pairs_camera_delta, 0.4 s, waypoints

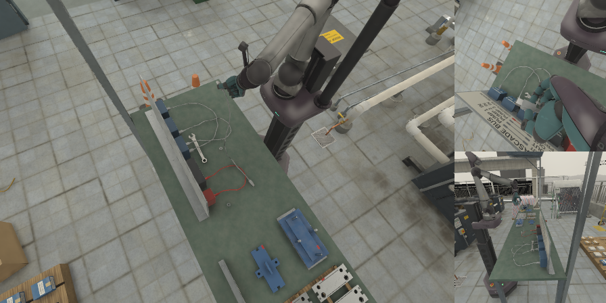R -30 -252 910, -85 18 49, 45 -23 86, 4, tips 19 33 106, 18 59 109, 7 45 62, -10 43 56, -22 42 51. Base. Camera 1227, 5 -43 -90

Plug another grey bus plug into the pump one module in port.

position x=-16 y=+22 z=+105 rotation rx=+17.0 ry=+0.4 rz=-11.1 grip=-4 thumb thumb_x=+0 thumb_y=+11 thumb_z=-6 index index_x=+3 index_y=-12 index_z=-8 middle middle_x=+0 middle_y=-1 middle_z=+1 ring ring_x=+0 ring_y=+0 ring_z=+0 little little_x=+0 little_y=+0 little_z=+0 | base forward=+0 left=+1 turn_left=+0.0
